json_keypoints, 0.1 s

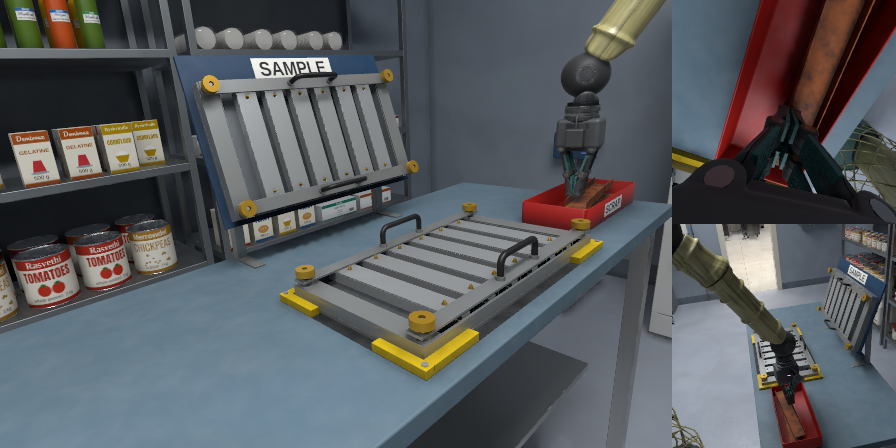R 565 -518 67, 0 0 -100, -97 24 0, 1. Base. Camera 577 499 295, 48 -83 -29, -87 -48 -8
{"arm": {"points": [565.2, -517.3, 186.8, 575.6, -520.1, 66.8, 555.2, -515.0, 66.8]}, "base": [0.0, 0.0, 0.000]}

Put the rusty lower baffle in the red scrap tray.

{"arm": {"points": [565.4, -517.1, 172.4, 575.6, -519.9, 52.4, 556.2, -515.1, 52.3]}}
